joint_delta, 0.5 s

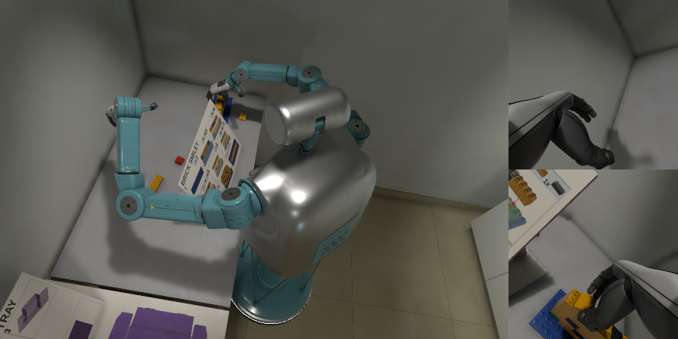R joints 97 20 -106 56 110 -39 -20, 668 -94 127, 0 0 -100, 66 75 0, 31, tips 15 22 125, 20 68 125, 4 67 125. L joints 71 46 -30 97 44 -99 34, 596 351 299, 1 0 -100, -98 -20 -1, 66, tips 15 -6 124, 21 -86 126, 4 -87 125. Torso joints 255. Base. Camera -225 516 1232, 39 -40 -83, -60 -80 11

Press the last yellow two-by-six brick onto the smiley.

R692523396679404497868522t500491500i500512501m500512500 L315544501562404583646479t500490500i500508500m500507500 T501 B500500500
